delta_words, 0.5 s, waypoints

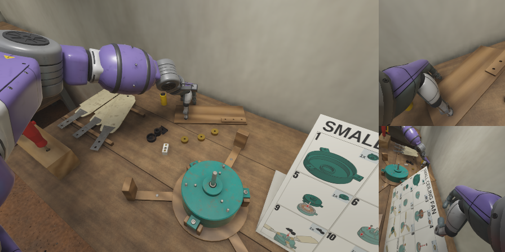R 478 168 55, 0 100 0, -34 0 94, 16, tips 17 25 106, 17 69 108, 6 44 74, -10 40 66. L 6 470 537, 13 99 -6, -32 -2 -95, 57, tips 12 4 125, 15 -91 128, 6 -44 67, -10 -42 59. Base. Head 32 47. Camera 490, 0 73 68, 100 0 0

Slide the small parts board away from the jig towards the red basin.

R right 1 down 1 away 1 tipaway 0 open 1t500500500i500500500m500500500r500500500 L right 45 down 5 away 15 tipnear 2 cw 11 tipright 7 close 21t503488502i500505501m500500498r500499498 B499500500
